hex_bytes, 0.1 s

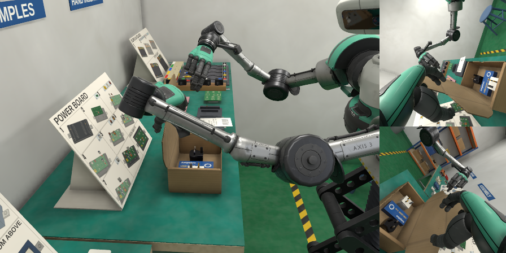R 10 323 1007, -40 87 -29, 1 -31 -95, 61, tips 15 9 125, 24 85 125, 6 85 125, -10 40 66, -21 39 60. L -63 329 766, -18 79 58, -61 37 -70, 60, tips 15 -9 125, 24 -84 125, 6 -85 126, -10 -41 66, -21 -39 59. Base. Camera 571, -1 42 91, 100 3 0

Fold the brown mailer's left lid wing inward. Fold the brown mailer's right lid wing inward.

7A079280475081F6D95D98008008008008008008008008008008008008008008008008008008008008005EB800800800800800800800800800800800800800800800800800800
